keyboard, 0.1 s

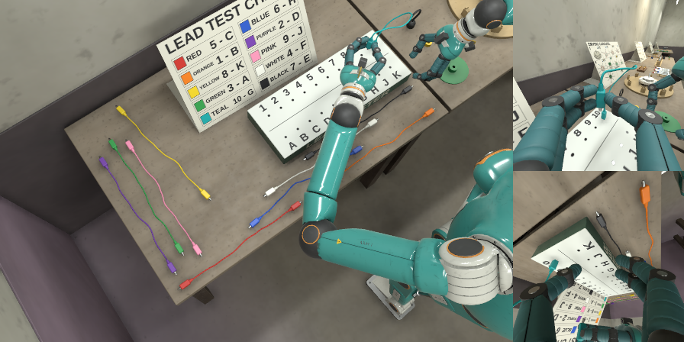R 434 1217 714, -48 87 -7, 15 0 -99, 49, tips 0 -33 145, 12 32 147, -12 32 146. L 285 1147 730, 32 12 94, 94 2 -33, 8, tips 0 16 144, 12 -10 146, -12 -9 146. Base. Camera 1351, 0 95 32, 100 0 0

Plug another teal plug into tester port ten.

R> r1 s2 L> a2 f13 s6 q3 x8
